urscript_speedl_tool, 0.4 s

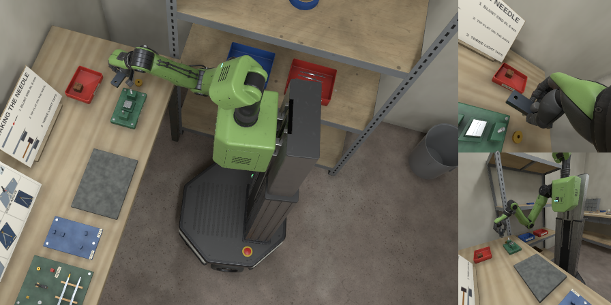R -276 1640 932, 2 99 11, -86 -4 51, 24, tips 15 26 124, 24 65 125, 6 65 125, -11 43 56. Base. Camera 1774, 6 93 36, 100 -7 0

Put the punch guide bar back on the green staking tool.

speedl(in_tool([0.135, -0.109, -0.007, 0.01, 0.10, -0.55]), a=5)
rq_move(230)
set_thumb([0.000, 0.000, 0.000])
set_index([0.000, 0.000, 0.000])
set_middle([0.000, 0.000, 0.000])
set_ring([0.000, 0.000, 0.000])
set_base([0.000, 0.000, 0.000])
